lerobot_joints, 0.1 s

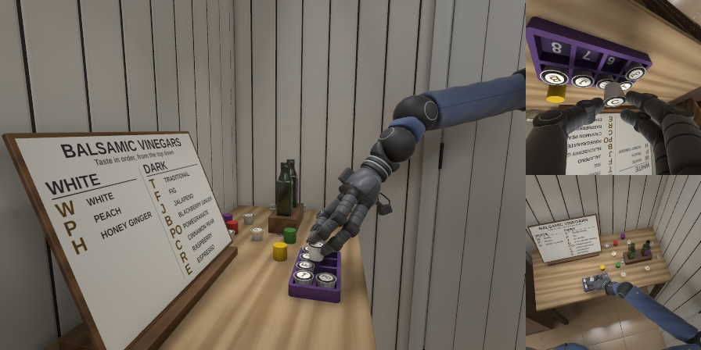R joints 84 55 -100 126 -35 -12 12, 669 -58 923, 29 64 -71, -79 58 21, 28, tips 0 -25 177, 15 28 178, -15 22 177. Torso joints 695. Base. Camera 336 425 1145, 71 -69 -15, -70 -72 0
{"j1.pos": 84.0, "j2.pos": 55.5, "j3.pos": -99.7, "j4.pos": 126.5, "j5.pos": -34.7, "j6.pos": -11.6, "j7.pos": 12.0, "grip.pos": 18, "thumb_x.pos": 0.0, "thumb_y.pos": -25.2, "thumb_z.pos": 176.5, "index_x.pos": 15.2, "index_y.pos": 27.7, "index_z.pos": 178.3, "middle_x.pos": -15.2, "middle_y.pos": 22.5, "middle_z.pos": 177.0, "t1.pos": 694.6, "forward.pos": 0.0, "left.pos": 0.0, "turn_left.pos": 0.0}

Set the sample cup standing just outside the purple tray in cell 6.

{"j1.pos": 83.4, "j2.pos": 57.4, "j3.pos": -100.3, "j4.pos": 127.1, "j5.pos": -33.7, "j6.pos": -9.2, "j7.pos": 8.7, "grip.pos": 8, "thumb_x.pos": 0.0, "thumb_y.pos": -19.5, "thumb_z.pos": 174.5, "index_x.pos": 15.2, "index_y.pos": 20.7, "index_z.pos": 176.3, "middle_x.pos": -15.2, "middle_y.pos": 20.1, "middle_z.pos": 177.0, "t1.pos": 694.5, "forward.pos": 0.0, "left.pos": 0.0, "turn_left.pos": 0.0}
